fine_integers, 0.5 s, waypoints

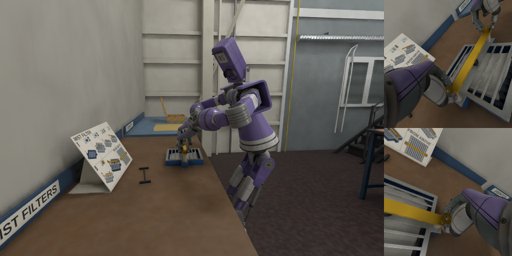R 412 -136 103, 0 0 -100, 96 -29 0, 23, tips 12 28 123, 24 67 125, 5 65 124, -10 42 56. L 416 134 104, 0 0 -100, -84 55 0, 22, tips 22 -29 124, 24 -65 125, 5 -66 125, -10 -41 57. Base. Camera 481 1252 465, -9 -98 -19, -100 10 0
41183,-13619,10311,25210,18706,-9,2280,1211,2821,12335,2448,6655,12513,548,6547,12436,-993,4245,5599,41636,13421,10403,-14962,27584,-35,2151,2225,-2931,12391,2391,-6548,12509,544,-6615,12519,-982,-4097,5698,0,0,0

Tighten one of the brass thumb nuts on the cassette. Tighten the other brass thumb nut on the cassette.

41188,-13579,10276,22593,21846,-28,2542,1224,2725,12331,2468,6829,12523,547,6738,12461,-990,4243,5592,41552,13433,10309,-18316,25515,90,2455,2253,-2729,12392,2381,-6740,12526,566,-6777,12531,-980,-4096,5690,15,6,1
